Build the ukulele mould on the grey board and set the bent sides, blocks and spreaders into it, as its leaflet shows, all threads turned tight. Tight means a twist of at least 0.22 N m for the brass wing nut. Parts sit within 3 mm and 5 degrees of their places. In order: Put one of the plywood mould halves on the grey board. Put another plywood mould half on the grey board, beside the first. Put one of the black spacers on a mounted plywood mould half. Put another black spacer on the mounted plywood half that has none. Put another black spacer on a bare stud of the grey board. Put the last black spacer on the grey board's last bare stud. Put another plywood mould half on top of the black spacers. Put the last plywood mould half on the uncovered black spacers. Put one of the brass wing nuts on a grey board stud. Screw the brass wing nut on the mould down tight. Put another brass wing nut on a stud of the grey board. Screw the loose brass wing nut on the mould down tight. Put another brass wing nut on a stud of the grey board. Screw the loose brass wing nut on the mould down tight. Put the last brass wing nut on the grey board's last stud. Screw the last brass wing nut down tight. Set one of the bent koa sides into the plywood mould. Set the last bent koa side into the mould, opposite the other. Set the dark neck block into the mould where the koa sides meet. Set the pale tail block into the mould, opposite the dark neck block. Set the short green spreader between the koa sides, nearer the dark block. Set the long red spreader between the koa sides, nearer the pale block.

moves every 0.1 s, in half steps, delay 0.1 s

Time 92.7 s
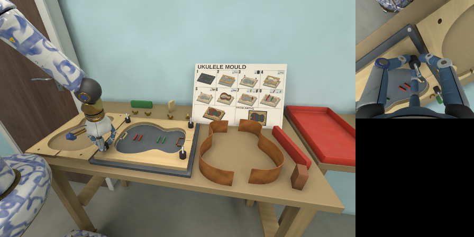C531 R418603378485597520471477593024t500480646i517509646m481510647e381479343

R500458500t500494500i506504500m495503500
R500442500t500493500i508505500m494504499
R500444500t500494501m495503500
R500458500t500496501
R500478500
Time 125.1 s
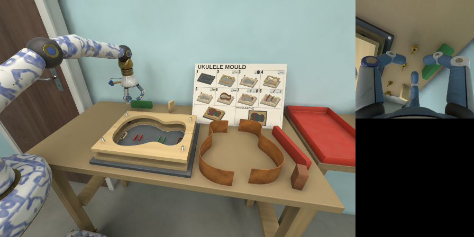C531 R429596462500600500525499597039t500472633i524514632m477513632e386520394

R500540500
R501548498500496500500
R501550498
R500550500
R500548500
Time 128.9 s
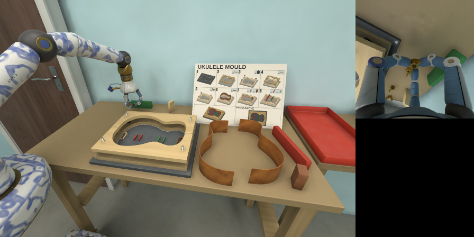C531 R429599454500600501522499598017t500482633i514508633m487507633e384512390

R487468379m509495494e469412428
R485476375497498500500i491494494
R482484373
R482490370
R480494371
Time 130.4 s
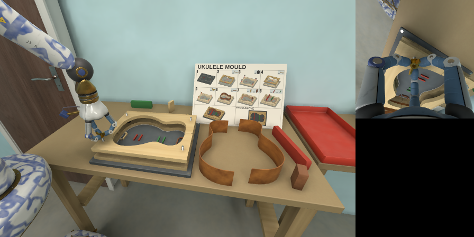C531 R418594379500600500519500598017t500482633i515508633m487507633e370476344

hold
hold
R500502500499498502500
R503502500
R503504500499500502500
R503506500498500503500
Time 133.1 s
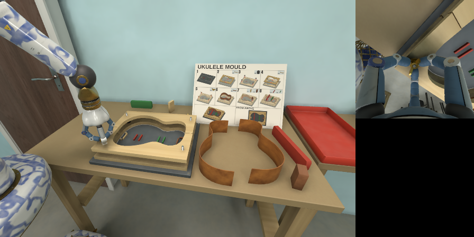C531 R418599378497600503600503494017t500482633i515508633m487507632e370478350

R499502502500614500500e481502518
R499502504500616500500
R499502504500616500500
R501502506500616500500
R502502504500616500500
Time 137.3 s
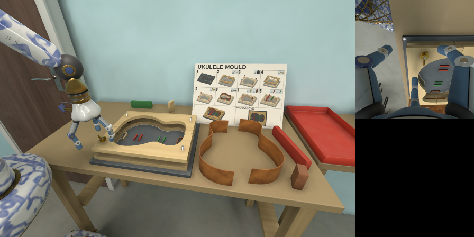C531 R416590372502600502559498581104t500440647i552530647m448530646e364474338

R499498492497388500500
R497496490497388500500
R499496492499392502500
R499498492500400500500
R499498494500422500500
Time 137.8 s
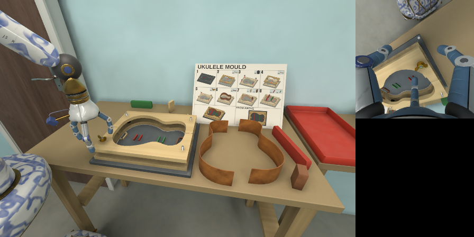C531 R416589369500600501462500593104t500440647i552530647m448530646e364473335

R498498496500448500500
R500498497500474500500
hold
R500500500
hold
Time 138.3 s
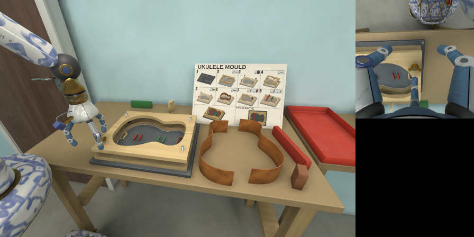C531 R416589368500600501428500569104t500440647i552530647m448530646e364473334

R500502500
R500510500
R501518498
R501522498
R501518498
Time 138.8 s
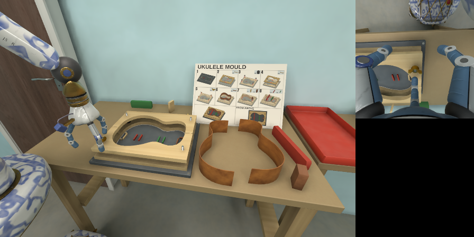C531 R416592368500600501428500569104t500440647i552530647m448530646e365474337

R509510495
R517502485
R517500478
R511500473
R501500473
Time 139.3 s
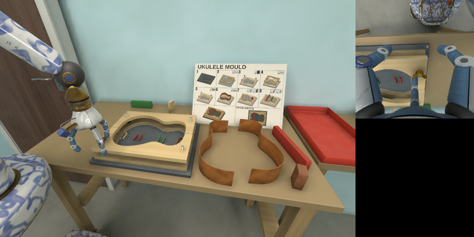C531 R419594365500600501428499569104t500440647i552530647m448530646e367474338

R494500472
R485500476
R479500481m505496501
R474500488
R471500495m508497501
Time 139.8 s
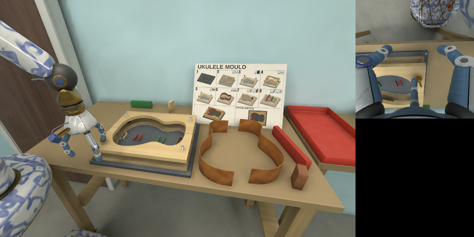C531 R416594359501600501428500570108t500440647i552530647m443531646e365473333

R471500505m508499501
R473500515m507501501
R480500523m505503501
R488500529m503504500
R497500530m501505500
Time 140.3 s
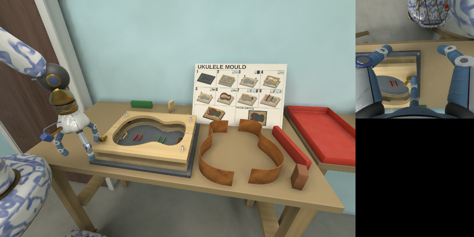C531 R410594362501600501428500570101t500440647i552530647m452526647e362473330

R507500530m498506499
R516500525m496505499
R523500520m494505499
R528500509m492503499
R530500503m492503499
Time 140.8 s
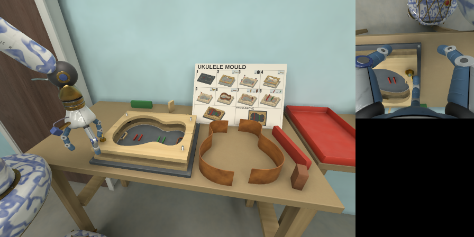C531 R413594368500600501428500569102t500439647i552530647m454532647e364473335

R529500492m492502500
R527500485
R520500477
R511500473498502499500m497497500
R502500471m499495500
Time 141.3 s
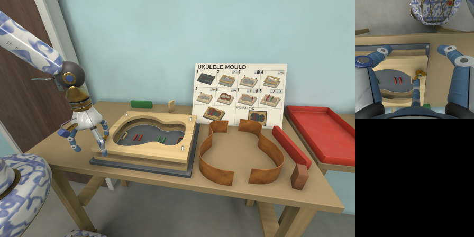C531 R419594365500600501428499569109t500440647i552530647m445538646e367474338

R494500472m501493500
R485500476m503491501
R477500480m505490501
R473500486m507491501
R469500494m510493501
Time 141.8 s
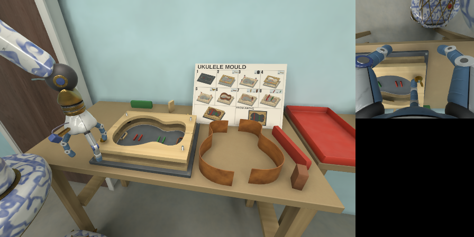C531 R416594359501600500428500570110t500440647i552530647m440531646e365473333

R471500505m510494501
R473500515
R480500523m508501501
R486500527m505505501
R497502530m503508500
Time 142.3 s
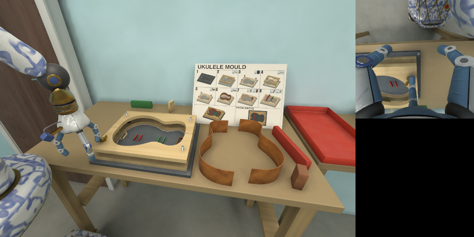C531 R409594362501600500429501570100t500439647i552530647m452521647e362473330

R507502530m499507500
R516502525m497508500
R524500518m494508500
R529500512m492508499
R530500503m490505499
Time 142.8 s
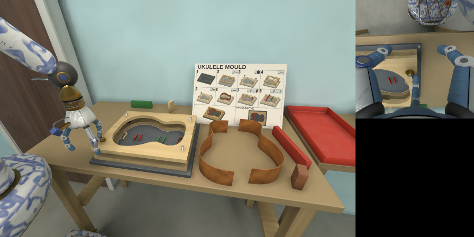C531 R413594368500600500428500570101t500439647i552530647m455530647e365473336

R529500492m491504499e507504518
R525500484m492502499
R519500479
R512500474m495495500
R506500482m497493500
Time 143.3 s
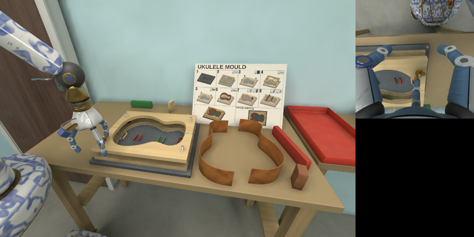C531 R419594365500600500428500569109t500440647i552530647m445539645e367474339

Rm501493501
Rm502492501
Rm504492501
Rm505491501
Rm505494501
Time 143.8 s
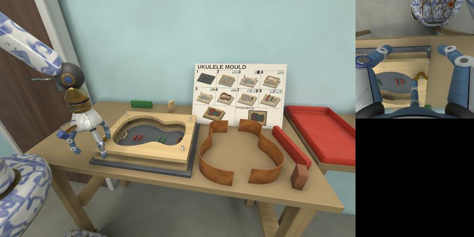C531 R419594363501600500428500570108t500440647i552530647m442532646e367474338

Rm506495501
R500500497m507496501
R497500488m507497501
R491500478m507498501
R483500477m507499500
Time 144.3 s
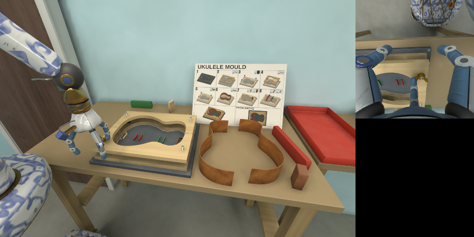C531 R419594362501600500428500570105t500440647i552530647m445528647e367474338

R477500480
R473498489m506500500
R470500497m505502500
R471500508
R475500516m503504500
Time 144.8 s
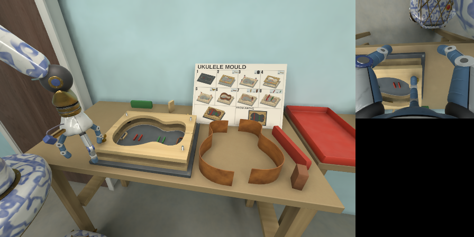C531 R413594359501600500429500570102t500439647i552530647m450526647e364473331

R483500522m501505500
R488500526m500506500
R497500530m498506500
R507500530m497506500
R516500525m495504500
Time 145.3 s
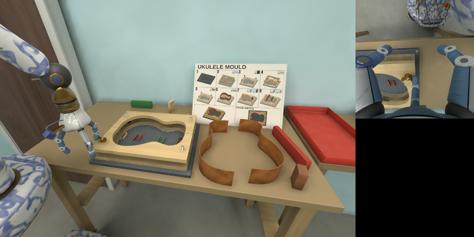C531 R410594365501600500429501570101t500439647i552530647m454530647e363473332

R521502519m493503500
R527500511m493503500
R530500503m493502500
R529500492m494501499
R525500484m494499499
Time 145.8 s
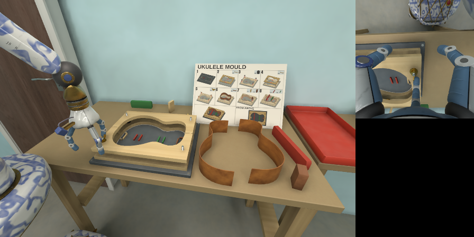C531 R416594368500600500428500569105t500440647i552530647m450535647e366474338

R520500477
R512500474
R502500471m499495500
R494500472m501493501
R487500475m503491501
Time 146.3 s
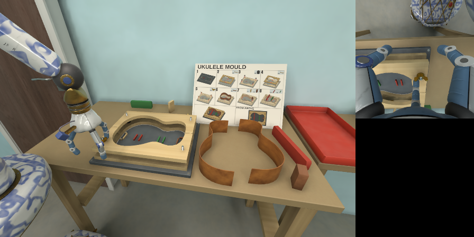C531 R418594361501600500428500569110t500440647i552530647m442537645e366474337

R479500479m505490501
R473500486m508491501
R470500497m510493501
R471500508m509495501
R473500515m507496501
